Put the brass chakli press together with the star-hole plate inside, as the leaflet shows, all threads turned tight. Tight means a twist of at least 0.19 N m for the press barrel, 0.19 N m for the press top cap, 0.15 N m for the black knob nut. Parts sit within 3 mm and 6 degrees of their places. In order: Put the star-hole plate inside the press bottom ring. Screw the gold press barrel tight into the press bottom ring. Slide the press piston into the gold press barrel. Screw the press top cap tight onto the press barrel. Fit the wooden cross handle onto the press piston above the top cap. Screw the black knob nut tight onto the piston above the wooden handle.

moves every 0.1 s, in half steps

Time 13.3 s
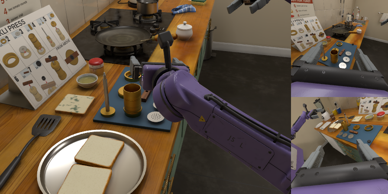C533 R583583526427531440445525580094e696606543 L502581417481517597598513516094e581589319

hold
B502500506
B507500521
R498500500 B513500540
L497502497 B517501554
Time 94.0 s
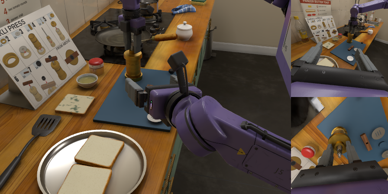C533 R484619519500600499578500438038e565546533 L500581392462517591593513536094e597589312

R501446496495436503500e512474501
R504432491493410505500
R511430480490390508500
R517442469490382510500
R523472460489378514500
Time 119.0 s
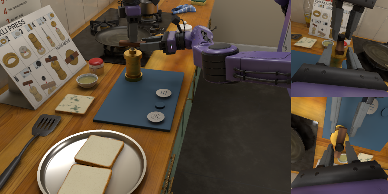C533 R485608519500600500532500405034e567536525 L493612517403517517517500599042e546587426

R500500500500368500500
R500498500500364500500
R500500500500364500500
R500500500500364500500e501504506
R500500500500364500500
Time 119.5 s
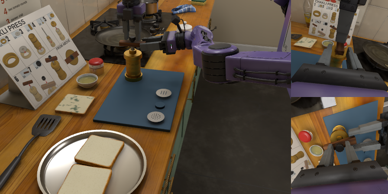C533 R485608520500600500596500471034e567538528 L493612517403517517517500599042e546587426

R500500498500364500500
R500500498500366500500
R500500500500366500500
R500500500500364500500
R500500500500364500500
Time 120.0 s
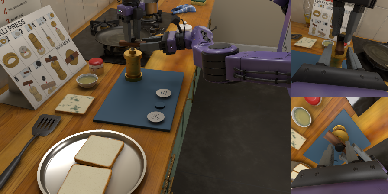C533 R485608519500600500565500576034e567540530 L493613517403517517517500599042e546587426

R500500500500364500500
R500498500498364500500
R500500500498364500500e503502503
R500500500500366500500
R500500500500366502500
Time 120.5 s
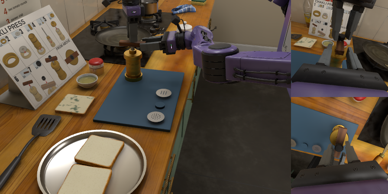C533 R485608520500600500466500594034e567541531 L493613517403517517517500599042e546587426

R500498498500364500500
R500500500500364500500
R500500500500364500500
R500500500498366500500
R500500500500364500500
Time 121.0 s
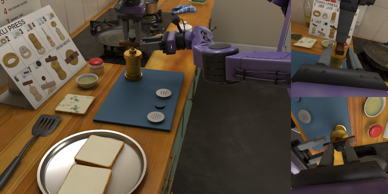C533 R485608520500600500403500526034e567542533 L493612517403517517517500599042e546587426

R500500498500364500500
R500500498500364500500
R500500498500372500500
R500500500500412500500
R500500500500456500466
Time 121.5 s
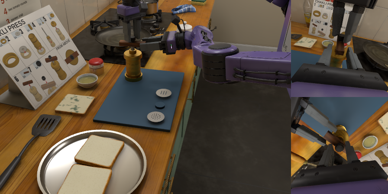C533 R485608519500600500426500432034e567544534 L493613517403517517517500599042e546587426

hold
R500498500
hold
R500498500500508500500
R500500500500548500500e499494494
R502500500500592500500
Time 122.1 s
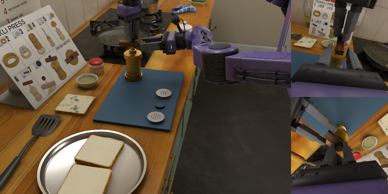C533 R484608519500600500422500437023e567543534 L493613517403517517517500599042e546587426

R502500500500624500500
R502502498500634500500
R500502498500636500500
R500502500500636500500
R500502500500636500500
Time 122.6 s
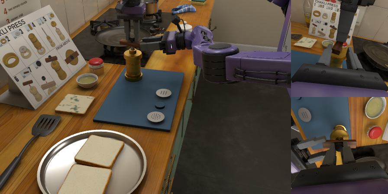C533 R485608519500600500405500532023e567542533 L493612517403517517517500599042e546587426

R500502500500636500500e500492492
R500502500500634500500
R500502500500634500500
R500502500500636500500
R500502500500636500500
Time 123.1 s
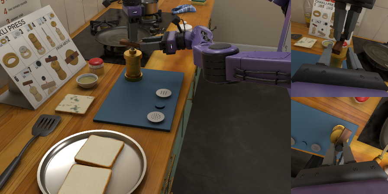C533 R485608519500600500481500598023e567541531 L493612517403517517517500599042e546587426

R500502500500636500500
R500502500500636500500
R498502500500636500500e499492487
R498502500500636500500
R500502500500634500500
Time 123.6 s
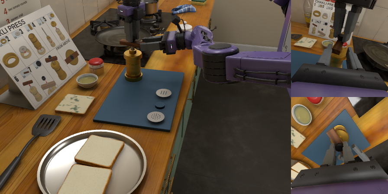C533 R485608519500600500577500564023e567540530 L493612517403517517517500599042e546587426

R500502500500636500500
R500502500500636500500
R500502500500636500500
R500502500500634500500
R500502500500636500500e497490485
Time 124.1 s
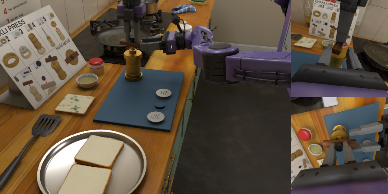C533 R485608519500600500594500465023e567538528 L493612517403517517517500599042e546587426

R500502500500636500500
R500502500500636498500
R500500500500634498500
R500500500500628500500
R500498500500588500500
